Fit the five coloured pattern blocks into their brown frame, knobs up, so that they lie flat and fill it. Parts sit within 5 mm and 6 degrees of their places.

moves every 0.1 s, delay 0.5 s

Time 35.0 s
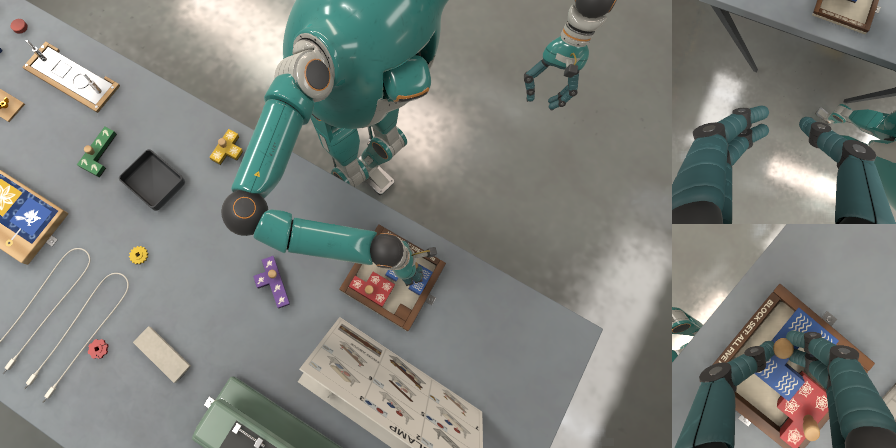C574 R550802308538592505520497402011t500483644i512511646m488512646e455735322 L622751396490591459403500526034t500526646i512475647m488475647e655740476

R501504498
R502502497
R502501498
R501501499
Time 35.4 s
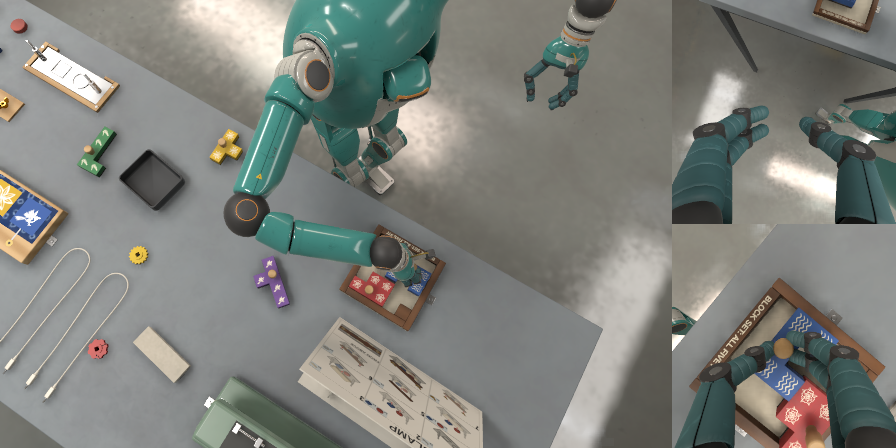C574 R550807308538592505520497402011t500483644i512511646m488512646e455737322 L622751396490591459403500526034t500526646i512475647m488475647e655740476

hold
hold
Rt500520491i500483492m500483492
Rt500507498i500494498m500494498
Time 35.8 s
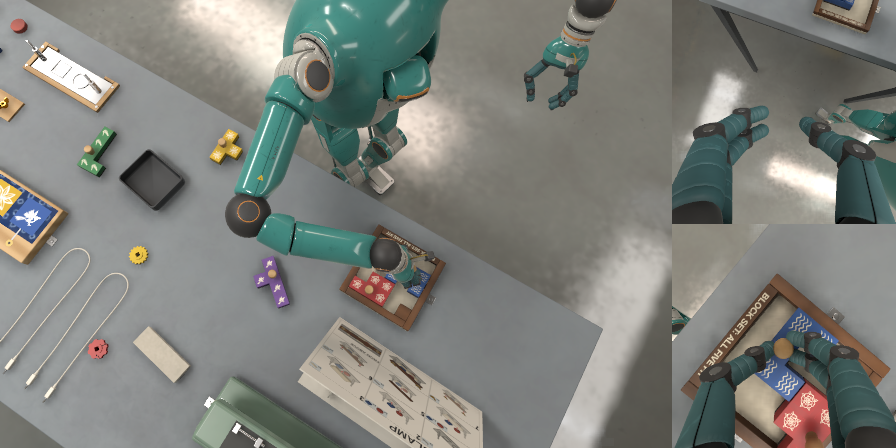C574 R550809307538592505520497402011t500483644i512511646m488512646e456739322 L622751396490591459403500526034t500526646i512475647m488475647e655740476

Rt500499500i500501500m500501500
Rt500498500i500502500m500502500
Rt500497500i500503500m500503500
Rt500496500i500504500m500504500
Rt500494500i500510500m500509500
hold
Rt500499500
Rt500501501
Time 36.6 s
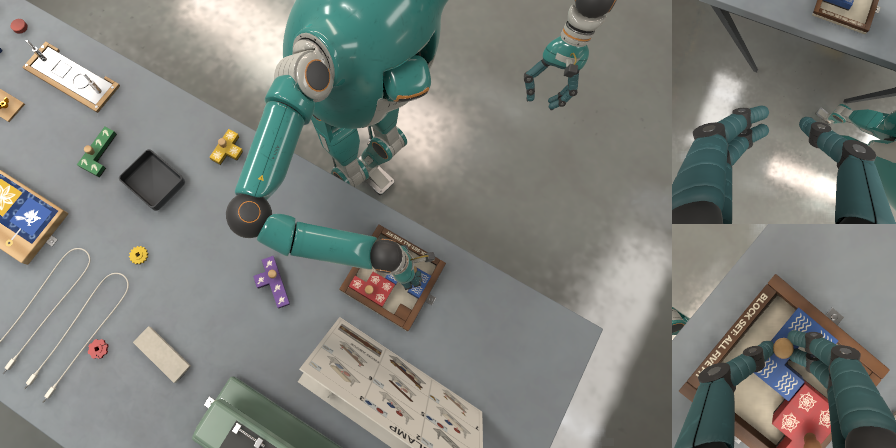C574 R550809307538592505520497402016t500481645i512513646m488514646e456739322 L622751396490591459403500526034t500526646i512475647m488475647e655740476

R500498500m500501501
R500489500
R500479500
R500473500
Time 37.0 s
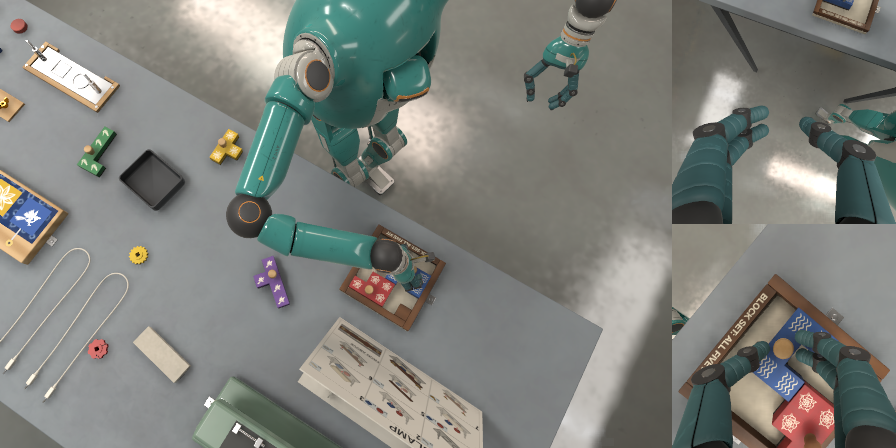C574 R550809307538592505520497402029t500475645i512521646m488522646e456739322 L622751396490591459403500526034t500526646i512475647m488475647e655740476

R500472500
R500475500e499486500
R500481501
R500490500
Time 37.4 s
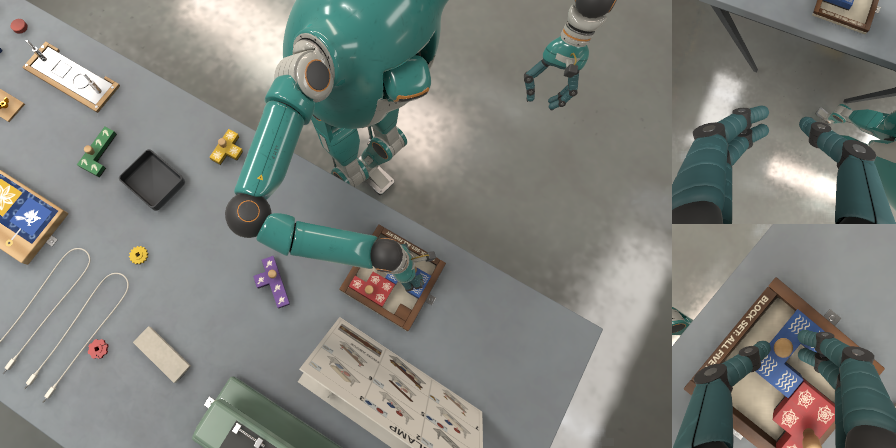C574 R550806307538592505520497402030t500476646i512523646m488523647e456738322 L622751396490591459403500526034t500526646i512475647m488475647e655740476

hold
hold
R500500500
B497498495
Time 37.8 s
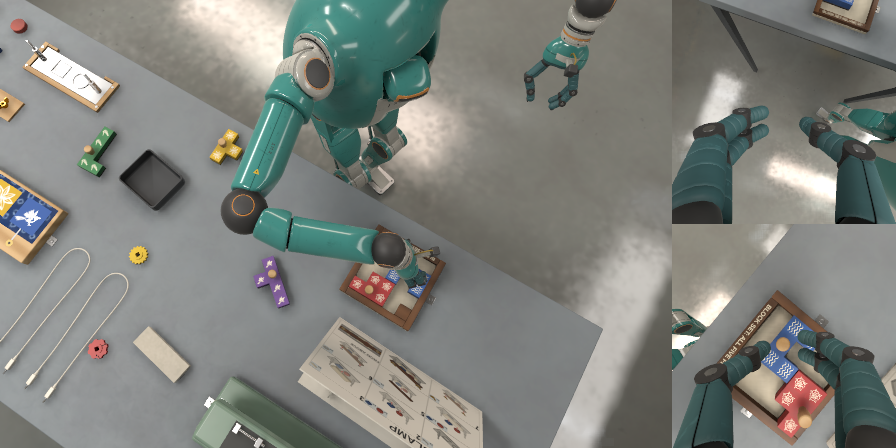C574 R550795307538592504520497402030t500476646i512523646m488523647e455732322 L622751396490591459403500526034t500526646i512475647m488475647e655740476

B491495485
B484491475
B477488465
B471485456
B466482448
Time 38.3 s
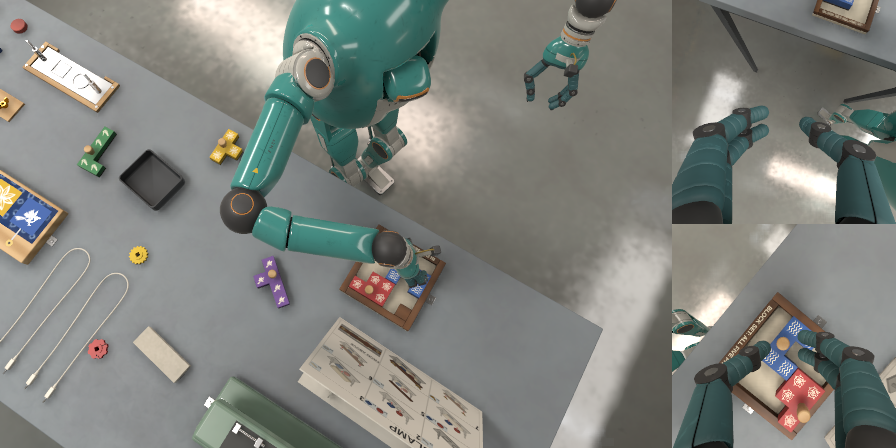C574 R550793307538592505520497402030t500476646i512523646m488523647e455731322 L622751396490591459403500526034t500526646i512475647m488475647e655740476

B461480440
B457479434
B454477429
B451476425
